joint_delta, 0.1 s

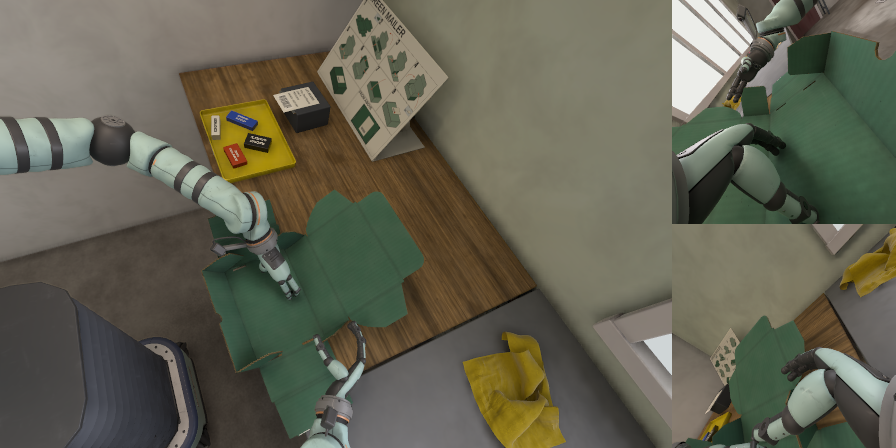R joints 33 28 -12 71 122 -49 34, 602 -142 878, 3 100 2, 97 -2 -24, 68, tips 12 -1 105, 18 79 105, 3 79 106. L joints 61 34 -60 79 87 -56 -2, 542 28 793, 1 -1 -100, -42 91 -1, 76, tips 12 6 104, 17 -83 106, 3 -82 104. Torso joints 229. Base. Camera 446 -250 1557, 32 42 -85, 90 -41 14

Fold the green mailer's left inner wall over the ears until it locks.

R503500500498500500502500t500500500i500500500m500501500 L495493497485502503487499t501498500i500500500m501498502 T499 B500500500
